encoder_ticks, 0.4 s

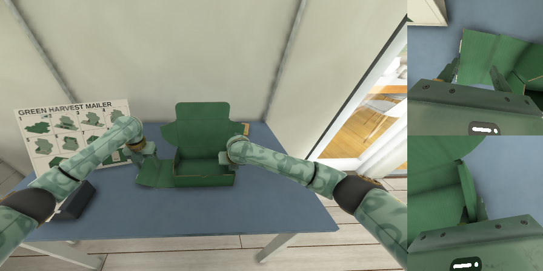R joints 71 28 -75 94 69 -95 91, 589 -115 25, 44 1 -90, 2 -100 0, 9. L joints 63 34 -48 83 103 -125 81, 564 245 45, 0 -6 -100, 4 -100 6, 71. Torso joints 257. Base. Head 0 39. Camera 183 2 523, 78 0 -63, 0 -100 0
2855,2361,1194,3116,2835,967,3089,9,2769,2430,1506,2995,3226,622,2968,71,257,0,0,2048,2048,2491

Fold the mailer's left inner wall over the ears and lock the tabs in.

2840,2356,1189,3097,2804,997,3080,0,2803,2404,1499,3000,3272,584,3025,70,257,0,0,2048,2046,2492
